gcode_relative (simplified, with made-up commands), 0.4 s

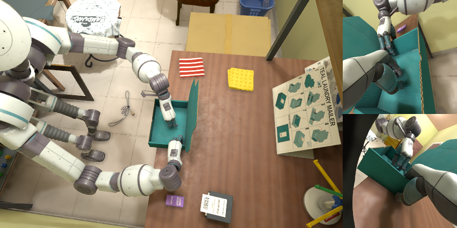R 810 -153 786, 16 31 -94, -3 95 31, 23, tips 22 49 151, 30 92 154, 6 93 155. L 744 12 783, 9 2 -100, -49 87 -3, 17, tips 22 -41 152, 29 -80 154, 6 -79 154. Base. Camera 849 -447 1881, -8 41 -91, 99 12 -3

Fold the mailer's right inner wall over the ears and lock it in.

T1 G91 G1 X0.5 Y12.1 Z1.8 A-15.1 B0.2 C0.4 S35.1
T1 M100 (thumb) -0.8 -9.7 0.8
T1 M100 (index) 0.0 -1.4 -0.1
T1 M100 (middle) -0.1 -2.5 0.0
T2 G91 G1 X0.0 Y0.0 Z0.0 A0.0 B0.0 C0.0 S19.4
